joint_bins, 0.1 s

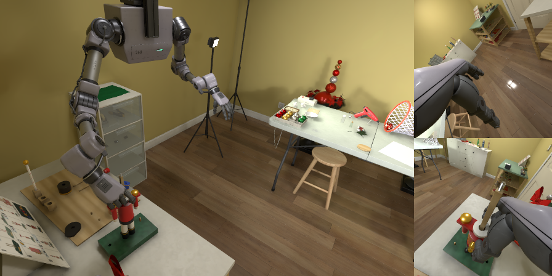R joints 29 31 60 60 -70 -27, 568 -438 221, -12 33 -94, 97 24 -4, 32, tips 15 14 111, 24 79 112, 5 43 73, -11 40 65, -27 38 58. L joints -38 22 132 0 -52 15, 306 345 240, 10 12 -99, -99 6 -9, 96, tips 15 12 123, 26 -105 124, 5 -106 125, -16 -106 122, -40 -102 103. Torso joints 774. Base. Camera 1222 -704 898, -60 62 -51, 68 73 7

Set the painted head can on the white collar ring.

130 130 128 129 125 129 87 128 128 128 128 128 128 128 128 128 128 128 128 128 128 129 128 128 128 128 128 128 255 128 128 128 128 128 128 128 128 128 128 128 128 128 128 128 128 128 128 128
